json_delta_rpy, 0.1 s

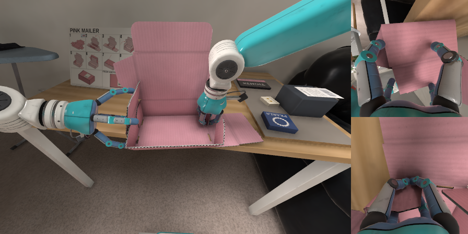R 484 -97 755, 21 -1 -98, -73 66 -16, 2, tips 0 -7 123, 8 0 123, 0 8 122, -9 0 123. L 393 135 829, 34 -87 -37, 69 49 -53, 109, tips 0 62 123, 68 0 122, 0 -60 124, -76 0 118. Base. Head 2 40. Camera 160 3 1036, 77 3 -64, 4 -100 0

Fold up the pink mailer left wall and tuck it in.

{"right": {"grip": 0.00}, "left": {"grip": 0.87, "index": {"index_x": -1.1, "index_y": 0.0, "index_z": -1.0}, "ring": {"ring_x": 2.8, "ring_y": 0.0, "ring_z": 0.4}}}
